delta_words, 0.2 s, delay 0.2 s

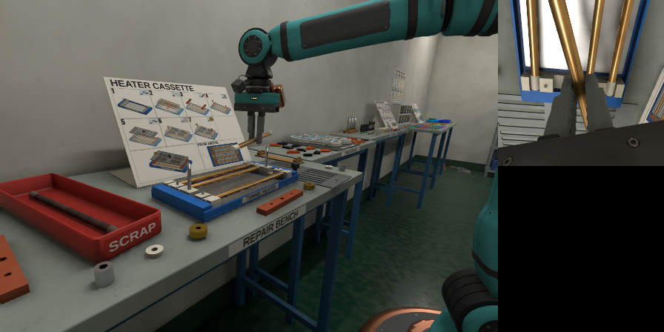R 21 98 675, 0 100 1, -94 0 35, 11. Camera 217, 1 25 97, 100 -3 0

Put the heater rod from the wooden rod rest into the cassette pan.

R left 33 near 88 tipnear 1 cw 18 close 11
